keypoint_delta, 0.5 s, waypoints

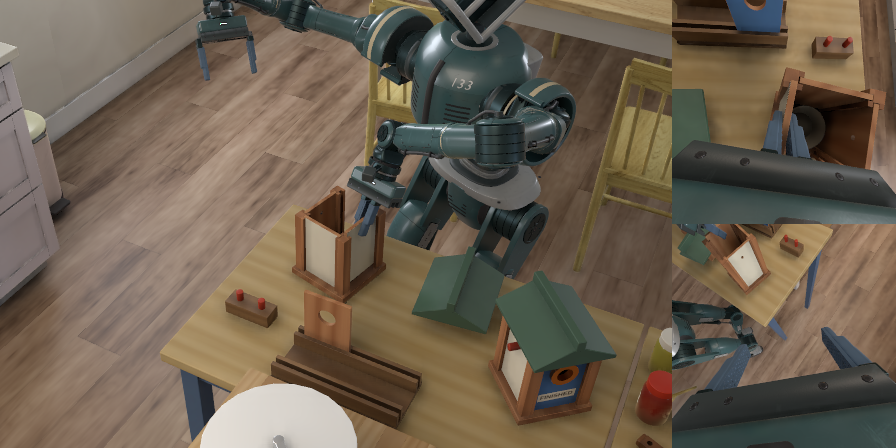R -231 989 1727, 19 81 -56, -95 0 -32, 100. L 68 1146 1353, -33 87 -37, -75 0 66, 7. Base. Camera 1304, 1 64 77, 100 -1 0

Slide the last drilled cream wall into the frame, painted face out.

R499500500502499500502502501 L500513501506499493495498502 B500500500
